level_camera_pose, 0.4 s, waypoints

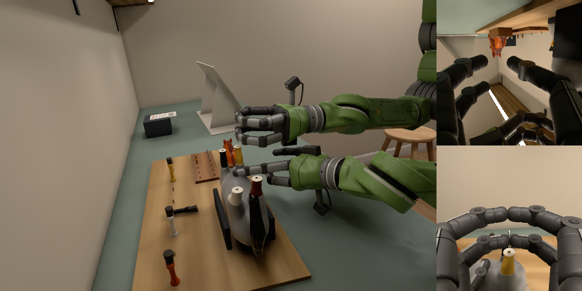R 13 169 493, -98 -6 -17, -17 0 99, 0, tips 19 -8 130, 18 5 130, -18 7 131, -18 -8 131. L 85 279 526, -59 21 78, -80 -6 -60, 21, tips 18 4 145, 18 -33 147, -18 -33 146, -18 109 122. Base. Camera 359, -5 38 92, 99 12 0
R503542373402494483483500599000t500500500i500500500m500500500r500500500 L521570381441521578420494440021t500500500i500500500m500500500r500500500 B500500500

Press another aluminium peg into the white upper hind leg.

R503545374t500501500i500498499m500496498r500504498 L522573382442522579420502440022r500498502
